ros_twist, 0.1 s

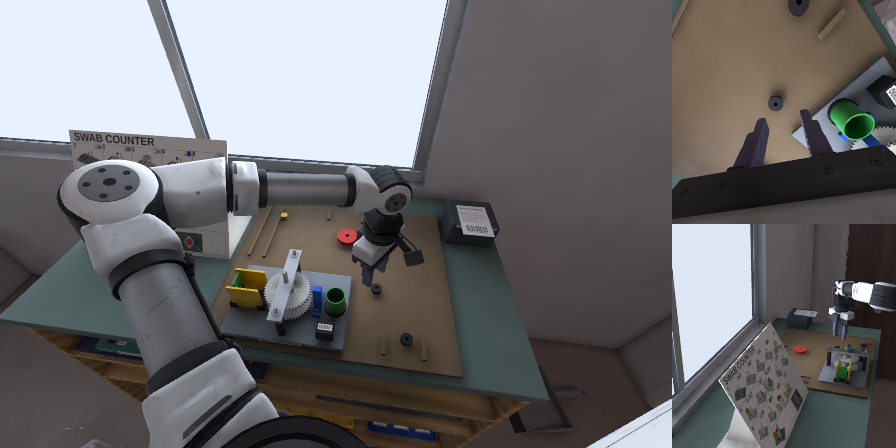R 580 -238 84, 0 1 -100, -48 88 1, 41. Base. Head -20 43. Camera 248 -29 596, 68 -25 -69, -34 -94 0

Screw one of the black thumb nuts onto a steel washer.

twist: {linear: {x: 0.004, y: -0.028, z: -0.064}, angular: {x: -0.01, y: 0.02, z: 0.18}}
gripper: {position: 0.041}
cmd_vel: {linear: {x: 0.000, y: 0.000}, angular: {z: 0.00}}
head: {pan: 0.00, tilt: 0.00}
